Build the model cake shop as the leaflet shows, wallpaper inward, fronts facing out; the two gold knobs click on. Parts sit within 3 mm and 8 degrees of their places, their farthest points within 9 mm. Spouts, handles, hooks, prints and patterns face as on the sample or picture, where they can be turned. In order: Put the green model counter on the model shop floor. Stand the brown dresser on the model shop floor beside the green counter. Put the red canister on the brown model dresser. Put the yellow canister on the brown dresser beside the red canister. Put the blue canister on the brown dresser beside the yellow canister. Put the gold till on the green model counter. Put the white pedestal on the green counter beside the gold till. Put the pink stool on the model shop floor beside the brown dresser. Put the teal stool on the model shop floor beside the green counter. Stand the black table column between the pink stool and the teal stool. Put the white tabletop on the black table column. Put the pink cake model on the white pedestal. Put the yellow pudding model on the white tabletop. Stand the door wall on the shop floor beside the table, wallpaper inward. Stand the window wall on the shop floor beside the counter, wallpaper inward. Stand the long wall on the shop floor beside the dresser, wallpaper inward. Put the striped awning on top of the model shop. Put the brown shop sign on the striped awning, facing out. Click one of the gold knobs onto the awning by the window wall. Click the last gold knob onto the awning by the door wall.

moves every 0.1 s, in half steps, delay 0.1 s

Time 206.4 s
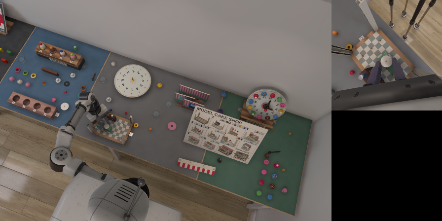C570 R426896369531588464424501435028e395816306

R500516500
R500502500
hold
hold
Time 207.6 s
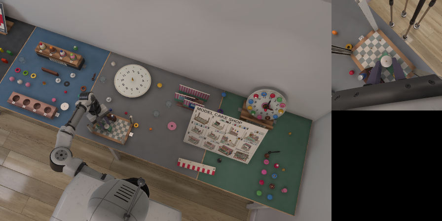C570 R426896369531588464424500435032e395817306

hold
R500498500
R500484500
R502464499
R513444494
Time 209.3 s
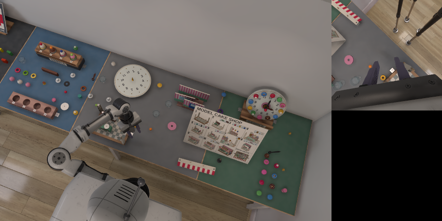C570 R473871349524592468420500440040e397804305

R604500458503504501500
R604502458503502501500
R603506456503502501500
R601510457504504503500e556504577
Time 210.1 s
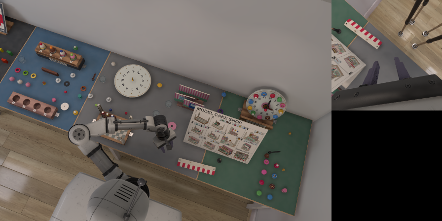C570 R516874331519594471417499444040e417805333

R574540469503502501500
R552540480
R530538488502500499500
R511526495e518502509
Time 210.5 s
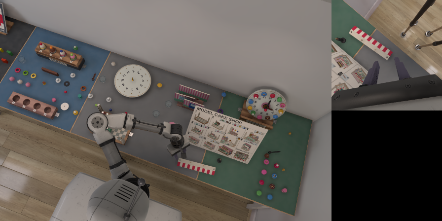C570 R531882324517594472416499446040e434805346

hold
hold
hold
B502497500
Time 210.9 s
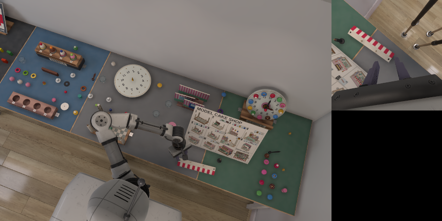C570 R533885324518594472416500446040e436805347

B506491500
B511483500
R503502501 B516475500
B520468500
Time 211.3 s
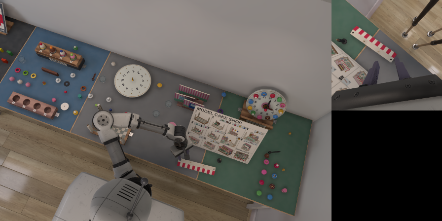C570 R536885325518594472416500446040e440805348

B523463501
B525461501
B525461500
B523463500
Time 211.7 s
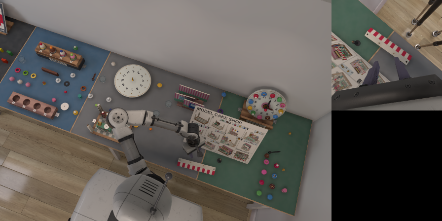C570 R553885329518594472416500445040e457805351

B521466500
B518472501
B514479500
B508487500
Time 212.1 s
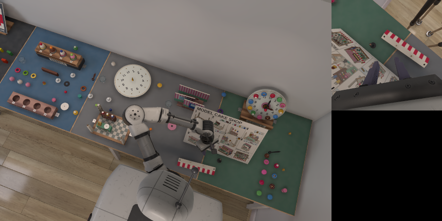C570 R570885332518594472416500445040e473805355

hold
hold
hold
hold
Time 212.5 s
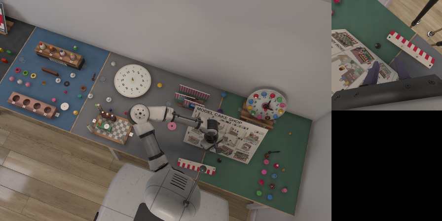C570 R574885333518594472416500445040e477805356

hold
hold
hold
R518500492e526492512
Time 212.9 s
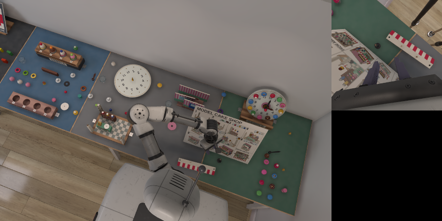C570 R573885333518594472416500445040e477805356

R538500482501502502500
R560502472503502501500
R572504466503502501500
R587502459504504503500e609490530
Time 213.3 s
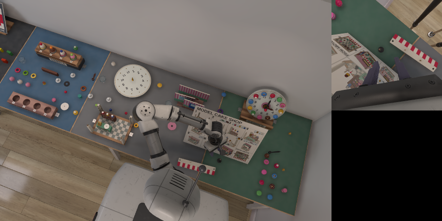C570 R580885330517595473416500446040e486804360

R594502456504504503500e624488524
R600504453505504502500e625490517
R600504455504504500500e625498508
R598504454504504500500e621502499
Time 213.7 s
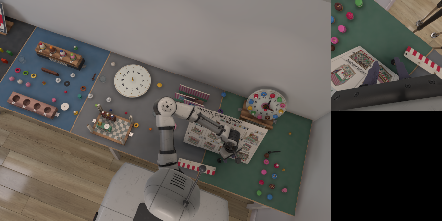C570 R599886321514596475414499448040e511802365

R598504454504504500500e619506490
R598506454504504500500e616510483
R599506456503504501500e614510475
R598508454503504501500
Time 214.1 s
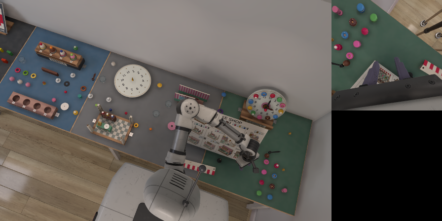C570 R620887312513597477413500451040e536803364

R598508454504504500500
R598510454504502500500
R598512454505502502500e602518448
R598514454505504502500e595522444
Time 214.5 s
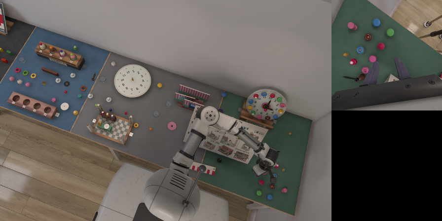C570 R641889302511597479412500453040e559808356

R598514454504504500500e592522437
R597518457503504501500
R595520458504504500500
R585526460
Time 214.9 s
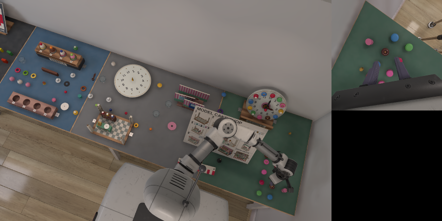C570 R661892293508598481410499456040e579813343

R571528467504502500500e556534436
R550530479e539526451
R530528488e521518470
R514518496
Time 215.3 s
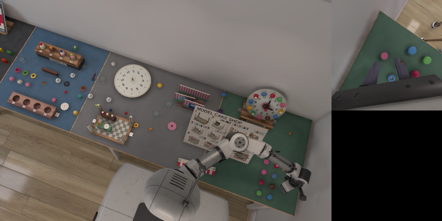C570 R676898286507598484409499457040e592821329

hold
hold
hold
hold
R498514501
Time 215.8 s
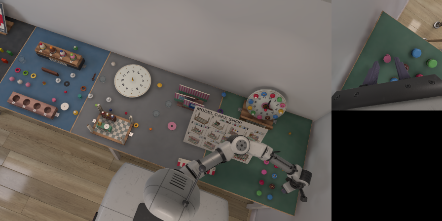C570 R678900285507598484410500457040e593822328

R498528501
R499536498
R501532497
R501526497
